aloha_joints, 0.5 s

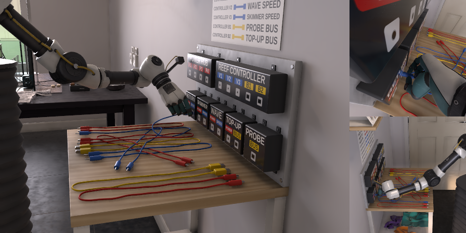R joints 37 16 47 -33 -80 130, 542 -525 47, 40 -27 -88, -57 -82 0, 0, tips 14 39 105, 18 61 108, 6 45 63, -10 43 56, -22 42 51. Torso joints 402. Base. Camera -469 -1225 373, 77 58 -26, 60 -80 1
[0.643, 0.276, 0.824, -0.576, -1.397, 2.270, 0.00, 0.014, 0.039, 0.105, 0.018, 0.061, 0.108, 0.006, 0.045, 0.063, -0.010, 0.043, 0.056, -0.022, 0.042, 0.051, 0.402, 0.000, 0.000, 0.000]

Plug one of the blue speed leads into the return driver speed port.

[0.637, 0.276, 0.839, -0.576, -1.400, 2.263, 0.00, 0.016, 0.045, 0.102, 0.019, 0.053, 0.105, 0.006, 0.044, 0.063, -0.010, 0.043, 0.056, -0.021, 0.041, 0.051, 0.402, 0.000, 0.000, 0.000]
